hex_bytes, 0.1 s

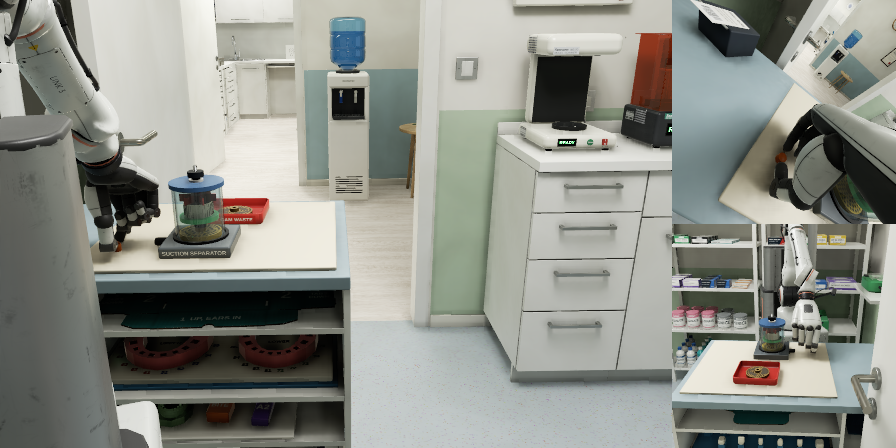R -412 382 1004, 0 100 -1, -4 1 100, 12, tips 25 43 155, 25 90 156, 9 62 105, -14 57 94, -30 55 85. Base. Camera 397, 0 32 95, 100 1 0

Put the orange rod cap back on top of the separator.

7FD7FF813800800800EA9800800800800800800800800800800800800800800800800800800
